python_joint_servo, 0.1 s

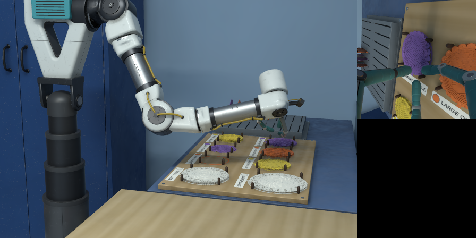R joints -19 24 86 83 -109 92 -52, 220 -718 867, 75 1 -66, -62 35 -71, 18, tips 0 -15 199, 13 8 200, -14 8 200. Torso joints 386. Base. Camera -1578 -878 1300, 94 27 -22, 28 -96 0
arm.servo_j([-0.338, 0.414, 1.494, 1.450, -1.901, 1.602, -0.915])
arm.gripper.move(0.018)
arm.move_thumb(0.000, -0.015, 0.199)
arm.move_index(0.013, 0.008, 0.200)
arm.move_middle(-0.014, 0.008, 0.200)
torso.move(0.386)
base.move(0.000, 0.000, 0.000)

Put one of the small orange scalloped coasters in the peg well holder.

arm.servo_j([-0.241, 0.430, 1.417, 1.496, -1.970, 1.585, -0.627])
arm.move_index(0.013, 0.007, 0.199)
arm.move_middle(-0.013, 0.008, 0.200)
